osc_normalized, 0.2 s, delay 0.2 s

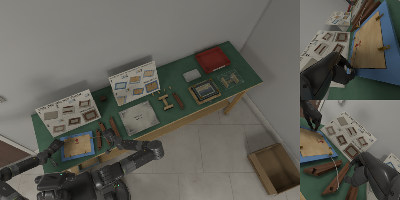R 362 -286 93, 34 13 -93, 86 34 37, 17, tips 15 24 124, 15 69 125, 6 43 74, -10 40 66, -22 40 59. L 467 68 32, 43 -3 -90, -36 91 -20, 4, tips 15 -34 124, 16 -60 126, 6 -45 62, -10 -43 56, -22 -42 51. Base. Camera -244 -359 1709, 41 -21 -89, -43 -90 1

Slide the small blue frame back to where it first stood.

[0.000, 0.000, 0.000, 0.000, 0.000, 0.000, 0.64, 0.000, 0.000, 0.000, 0.000, 0.000, 0.000, 0.000, 0.000, 0.000, 0.000, 0.000, 0.000, 0.000, 0.000, 0.000, -0.045, 0.060, 0.000, -0.011, -0.006, 0.089, 0.99, 0.000, 0.000, 0.000, 0.000, 0.000, 0.000, 0.000, 0.000, 0.000, 0.000, 0.000, 0.000, 0.000, 0.000, 0.000, 0.000, 0.000, 0.000]
